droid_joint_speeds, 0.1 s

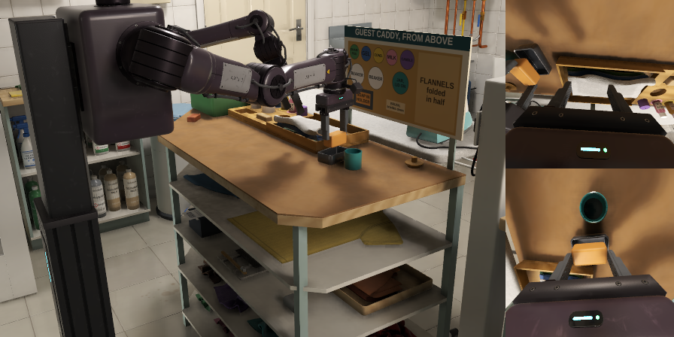R joints 66 -20 -7 26 -27 -93 -54, 664 37 86, 2 0 -100, -98 -21 -2, 66. L joints 75 39 -66 85 -84 -29 128, 627 202 134, 41 0 -91, 0 100 0, 69. Torso joints 749. Base. Camera -238 -1180 528, 43 84 -34, 88 -47 -4

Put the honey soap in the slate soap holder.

[0.30, -0.05, -0.02, -0.59, 0.25, 0.26, -0.20, 0.43, 0.01, 0.00, 0.00, 0.00, -0.01, 0.00, 0.00, 0.38, -0.003, 0.000, 0.000, 0.00]
